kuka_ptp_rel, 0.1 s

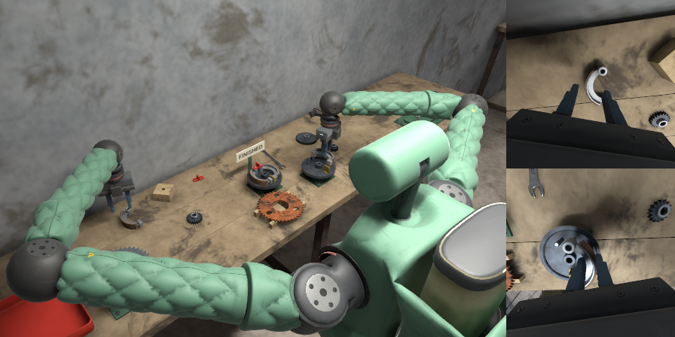R joints 106 70 -98 128 -81 93 -138, 589 -334 913, 0 0 -100, 27 -96 0, 19. L joints 119 58 -122 100 104 -81 21, 783 415 891, 0 0 -100, -27 -96 0, 44. Torso joints 488. Camera -269 660 1777, 64 -48 -59, -60 -80 0

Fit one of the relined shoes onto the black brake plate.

R: PTP_REL {A1 0.70, A2 -0.02, A3 -1.72, A4 0.12, A5 -0.47, A6 -0.99, A7 -0.03}
R: GRIP(0.0)
